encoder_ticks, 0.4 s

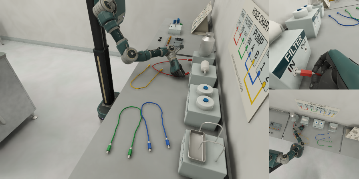R joints 38 19 -58 78 -14 -92 158, 652 -159 18, 73 -3 -68, -8 -100 -4, 0, tips 15 37 106, 19 53 109, 6 46 63, -10 43 55, -23 42 51. Torso joints 774. Base. Camera 622 -1171 687, -25 73 -64, 95 32 -2
2485,2270,1390,2933,1890,999,3841,0,15,37,106,19,53,109,6,46,63,-10,43,55,-23,42,51,774,0,0,2048

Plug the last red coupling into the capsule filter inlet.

2566,2197,1442,2847,2017,844,3721,0,19,50,99,21,40,100,6,46,63,-11,43,56,-22,42,51,774,0,0,2048
